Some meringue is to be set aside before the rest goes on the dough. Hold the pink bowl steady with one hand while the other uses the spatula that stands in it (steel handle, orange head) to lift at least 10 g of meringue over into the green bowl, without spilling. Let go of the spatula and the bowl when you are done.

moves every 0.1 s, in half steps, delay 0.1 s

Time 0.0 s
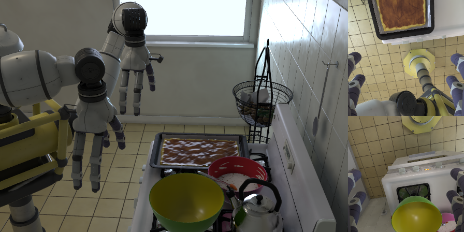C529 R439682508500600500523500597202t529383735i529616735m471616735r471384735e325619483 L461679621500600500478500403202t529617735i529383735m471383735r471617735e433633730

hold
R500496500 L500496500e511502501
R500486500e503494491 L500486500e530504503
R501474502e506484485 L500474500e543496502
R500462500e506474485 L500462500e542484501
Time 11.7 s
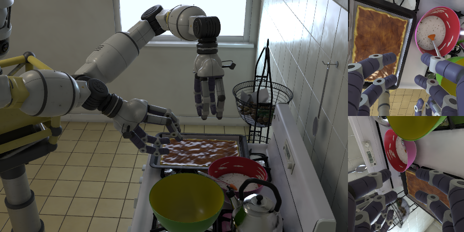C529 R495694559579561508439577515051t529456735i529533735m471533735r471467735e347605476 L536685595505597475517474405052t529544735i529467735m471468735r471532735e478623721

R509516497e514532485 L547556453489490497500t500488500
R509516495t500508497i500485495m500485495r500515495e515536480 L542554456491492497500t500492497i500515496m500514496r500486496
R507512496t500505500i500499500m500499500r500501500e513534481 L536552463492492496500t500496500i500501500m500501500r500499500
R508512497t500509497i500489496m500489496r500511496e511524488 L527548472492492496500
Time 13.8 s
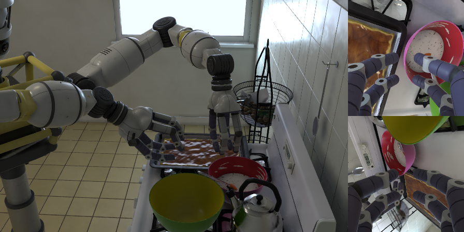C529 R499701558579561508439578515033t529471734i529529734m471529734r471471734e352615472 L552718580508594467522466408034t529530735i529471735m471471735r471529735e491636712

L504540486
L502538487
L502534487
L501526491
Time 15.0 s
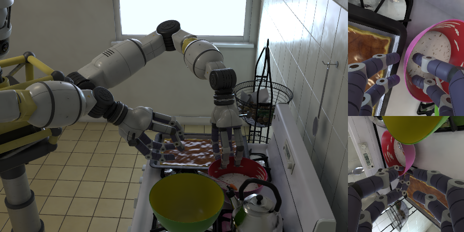C529 R499701558579561509439578515033t529471734i529529734m471529734r471471734e352615472 L554731576507594467520466408025t529525735i529474735m471474735r471526735e495638709

Lt500494500i500506500m500505500r500495500
Lt500494500i500506500m500505500r500495500
Lt500494500i500506500m500505500r500495500
Lt500494500i500506500m500505500r500495500
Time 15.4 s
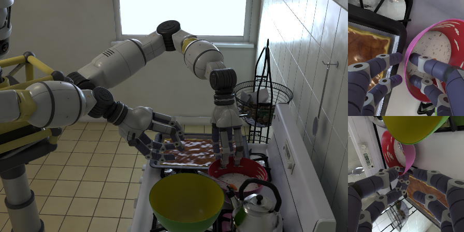C529 R499701558579561509439578515033t529471734i529529734m471529734r471471734e352615472 L554731576507594467519466408012t529518735i529481735m471480735r471520735e495638709

Lt500494500i500506500m500505500r500495500
Lt500499500i500506500m500506500r500495500
Lt500500499i500505500m500506500r500494500
R500500500 L498502501i500501500m500506500r500499500
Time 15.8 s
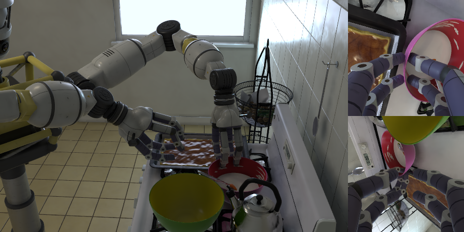C529 R499701558579561509439578515033t529471734i529529734m471529734r471471734e352615472 L554730576507594467519466408001t529514736i529487735m471486735r471515735e495638709

L494502500t500483493i500519491m500517492r500481491
L486500503500502500500t500470486i500536479m500534480r500462479
L482500504500504500500t500461479i500550468m500547469r500447467
L476500504500506500500t500464480i500550468
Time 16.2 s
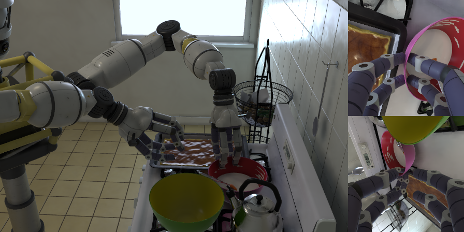C529 R499701558579561509439578515033t529471734i529529734m471529734r471471734e352615472 L553731576507594467519466408000t529512734i529489735m471490734r471515735e495639709

L472498503500508500500m500545471r500450468
L472498503498508501500
L478498503499508503500
L486500503
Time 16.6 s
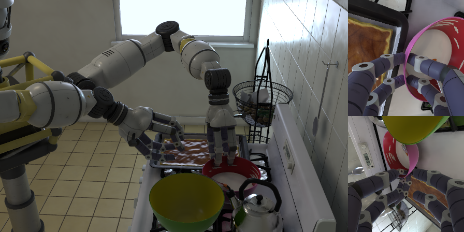C529 R499701558579561509439578515033t529471734i529529734m471529734r471471734e352615472 L548731577507594467515466407000t529511734i529489734m471490734r471513734e494641712

L492498501t500473486i500539478m500536480r500461479
Lt500491496i500514494m500513494r500486494
Lt500501500i500499500m500499500r500501500
L500500500t500503500i500497500m500497500r500503500
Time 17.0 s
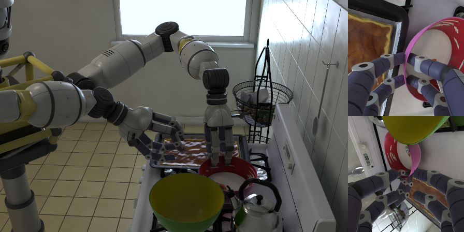C529 R499701558579561509439578515033t529471734i529529734m471529734r471471734e352615472 L546731577506594467514466407000t529511734i529489735m471489734r471514735e493641713

Lt500505500i500496500m500496500r500505500
L500500500500502500500t500513499i500486499m500487499r500512499
Li500486500m500486500r500512500
Lt500507500i500491500m500491500r500506500
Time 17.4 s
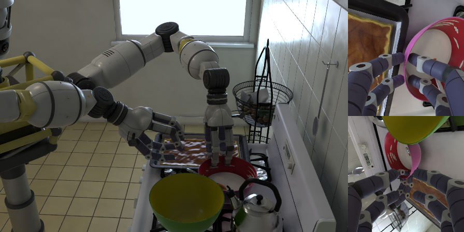C529 R499701558579561509439578515033t529471734i529529734m471529734r471471734e352615472 L546731577505594466513466407010t529518734i529483735m471484734r471519734e493642713

Li500498501m500497501
Lt500499501i500501500r500498500
hold
Lm500501500
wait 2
R505506496
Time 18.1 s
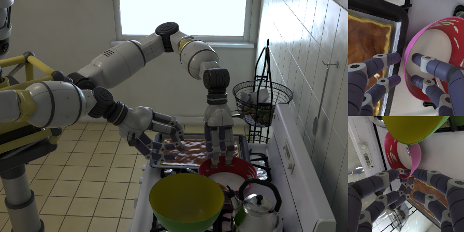C529 R499701558579561509439578515033t529471734i529529734m471529734r471471734e352615472 L546731577505594466513466407025t529525735i529475735m471475734r471525734e493642713

R512512492501498502500
R524524484499494503500
R532532477499490503500
R539538472499490503500
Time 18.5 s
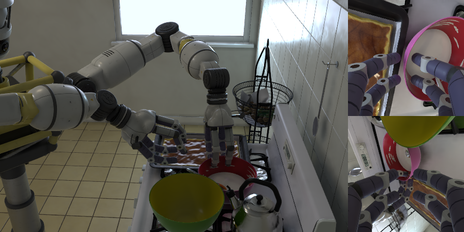C529 R502704556578562510437577513033t529471734i529529734m471529734r471471734e353617472 L546731577505594466513466407025t529525735i529475735m471475734r471525734e493642713

R539540472501492502500
R537538477501494502500e517554482
R532534481500496500500e520566477
R528530484500498500500e518558484
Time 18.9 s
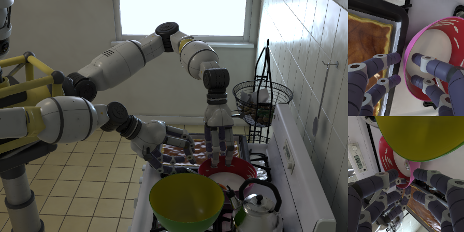C529 R510712551576564515435575509033t529471734i529529734m471529734r471471734e356626469 L546731577505594466513466407025t529525735i529475735m471475734r471525734e493641713

R525526487e513536496
R519518494
R511512496
hold
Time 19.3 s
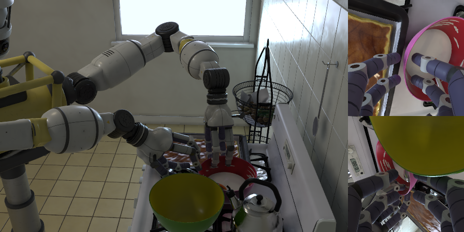C529 R515717549575564515434575509033t529471734i529529734m471529734r471471734e359635467 L546731577505594466513466407025t529525735i529475735m471475734r471525734e494641713

hold
hold
Rt500504500i500495500m500495500r500504500 Lt500494500i500505500m500505500r500495500
hold
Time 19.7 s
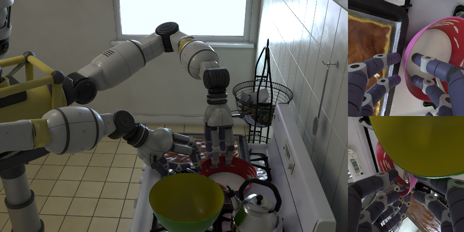C529 R515717548576564515435575509033t529471734i529529734m471529734r471471734e359635467 L546731577505594466513466407024t529525735i529475735m471475734r471525734e493642713

Rt500504500r500504500 Lt500494500i500505500m500505500r500495500
Rt500504500i500495500m500495500r500505500 Lt500494500i500505500m500505500r500495500
Rt500504500i500495500m500496500 Lt500494500i500505500m500505500r500495500
Rt500504500m500495500r500504500 Lt500494500i500505500m500505500r500495500
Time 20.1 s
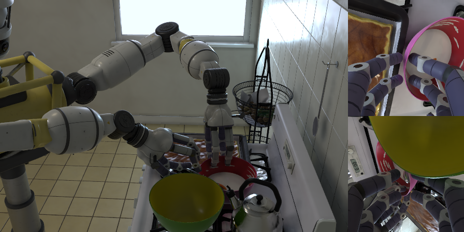C529 R515717548576564515435575509021t529476734i529523734m471523734r471476734e359635468 L546731577505594466513466407010t529516735i529481735m471482735r471518735e493642713

Rt500504500i500495500m500495500r500505500 Lt500494500i500506500m500505500r500495500
Rt500504500i500495500m500495500 Lt500499500i500505500m500505500r500499500
Rt500504500i500495500m500495500r500505500 Li500506500m500505500r500501500
Rt500504500i500495500m500495500r500505500 L500502500t500492496i500510496m500509496r500490496
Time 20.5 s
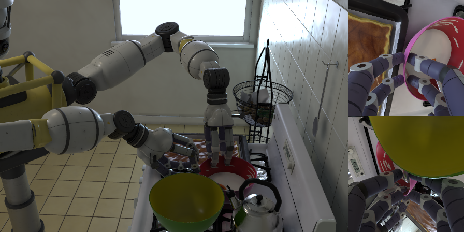C529 R515717548576564515435575509010t529482734i529517735m471517734r471481734e359635468 L546730577505594466513466407001t529513736i529486735m471487735r471516735e494642713

Rt500504500i500499500m500495500r500505500 Lt500477489i500527486m500526486r500469485
Rt500499500i500501500m500495500r500505500 Lt500465481i500543474m500542475r500452473
Rm500495500r500505500 Lt500462478i500548469m500546470r500449469
Rr500505500 Lt501464479m500546471r500451470
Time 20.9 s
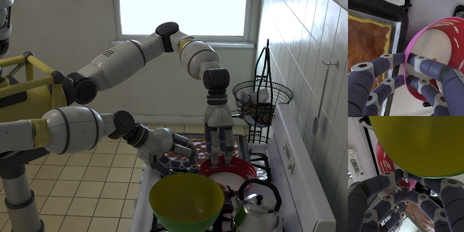C529 R515717548576564515435575509009t529483735i529518735m471512735r471487735e359635468 L546731577505594466513466407000t529510734i529488734m471489734r471513734e494641713

Rt500514495i500480492m500483492r500517492
Rt500528488i500462481m500465480r500535480
Rt500536481i500450470m500452468r500547469
hold
